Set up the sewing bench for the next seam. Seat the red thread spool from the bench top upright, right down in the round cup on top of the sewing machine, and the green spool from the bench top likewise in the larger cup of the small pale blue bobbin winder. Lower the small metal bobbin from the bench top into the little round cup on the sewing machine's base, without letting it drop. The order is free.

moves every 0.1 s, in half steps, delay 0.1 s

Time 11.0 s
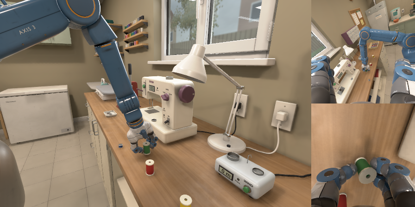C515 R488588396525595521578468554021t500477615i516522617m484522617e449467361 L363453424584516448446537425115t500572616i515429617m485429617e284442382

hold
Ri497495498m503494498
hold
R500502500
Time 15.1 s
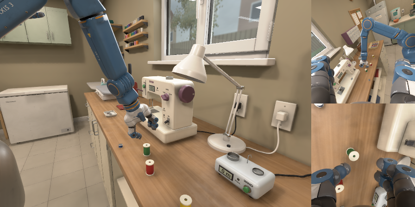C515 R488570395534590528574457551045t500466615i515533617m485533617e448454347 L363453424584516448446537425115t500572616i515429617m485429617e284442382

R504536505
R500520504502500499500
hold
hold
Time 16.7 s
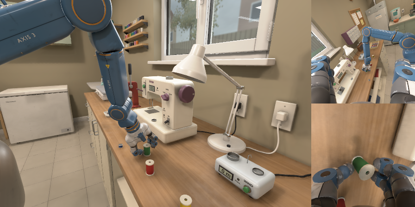C515 R489589396536588530573453549030t500473615i515526617m485525617e462472346 L363453424584516448446537425115t500572616i515429617m485429617e284442382

R500502500t500499500i500495500m500495500
R500500500t500501500i500499500m500499500
Rt500503499i500498499m500498499
Rt500507498i500496498m501496498
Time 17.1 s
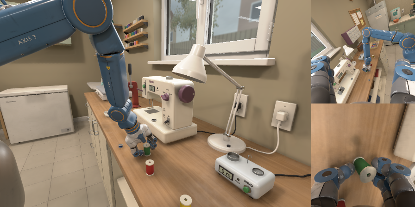C515 R488589396536588530573453549026t500474616i515524618m484522618e462472346 L363453424584516448446537425115t500572616i515429617m485429617e284442382

R506490498t500507497m501495497
R517480494t500507497i499494498m501494497
R537470486501500497500
R558462478501502497500
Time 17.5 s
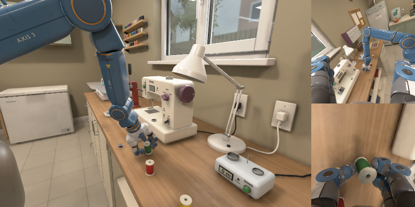C515 R490588395536588530573453549022t500477615i516523617m484520616e461470345 L363453424584516448446537425115t500572616i515429617m485429617e284442382

R575458472503504497500
R582456469503506497500
R587458465503506497500
R588460467502506495500
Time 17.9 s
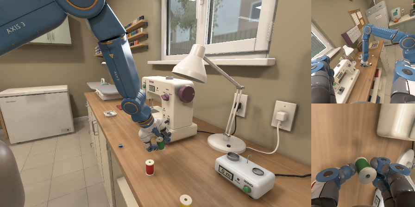C515 R505579389539587530573451546022t500477615i516522617m484520616e460465341 L363453424584516448446537425115t500572616i515429617m485429617e284442382

R590464466502506495500
R591466468504506494500
R592472466504506494500
R593476463503506497500
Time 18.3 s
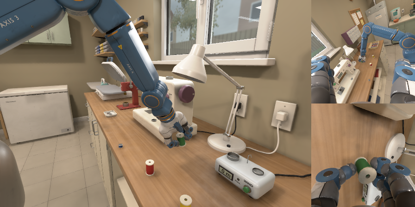C515 R525571382544585531574447542022t500477615i516522617m484520616e460465340 L363453424584516448446537425115t500572616i515429617m485429617e284442382

R593482463503506497500e517532506
R594488467504506494500e521540505
R594494465502506495500e527552503
R590498466502504495500e530560500
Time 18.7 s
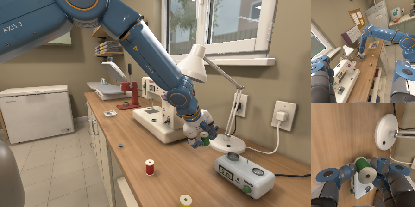C515 R545567374547583531574444537022t500477615i516522617m484520616e464472340 L363453424584516448446537425115t500572616i515429617m485429617e284442382

R576504469
R560508478501502497500
R537512486
R519512493
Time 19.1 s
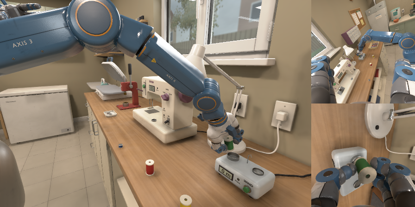C515 R563568368550581530573442535022t500477615i516522617m484520616e470487340 L363453424584516448446537425115t500572616i515429617m485429617e284442382

R507508497i498496498m501496499
hold
hold
hold
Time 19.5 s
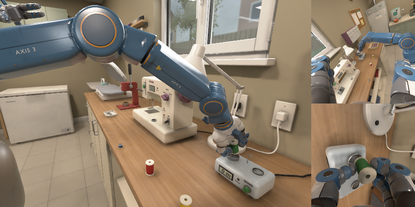C515 R565570367550581530573442535022t500477615i515522617m484520617e471489340 L363453424584516448446537425115t500572616i515429617m485429617e284442382

R492490501
R482484504
R459482515499498503500
R436486524498498505500
